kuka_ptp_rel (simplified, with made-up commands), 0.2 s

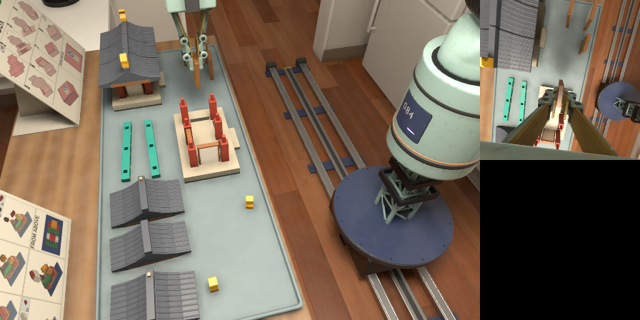R joints 16 36 107 -1 36 73, 743 -208 190, 1 -1 -100, -100 -3 -1, 11. Torso joints 151. Camera 820 652 771, -15 -63 -76, -97 23 0

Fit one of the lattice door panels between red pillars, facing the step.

PTP_REL {A1 -2.63, A2 -2.53, A3 1.34, A4 -0.16, A5 1.07, A6 3.03}
GRIP(0.0)
